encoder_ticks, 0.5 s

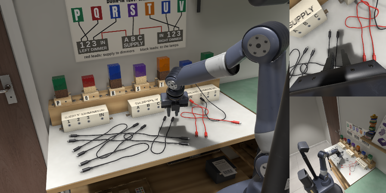R joints -27 20 96 -23 48 56, 496 147 92, 41 -12 -91, -29 -96 0, 24. Torso joints 377. Base. Camera -345 546 621, 86 -28 -43, -33 -94 -5
1744,2273,3135,1787,2596,2688,24,377,0,0,2048

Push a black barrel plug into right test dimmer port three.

1788,2390,2954,1759,2733,2875,24,377,0,0,2048
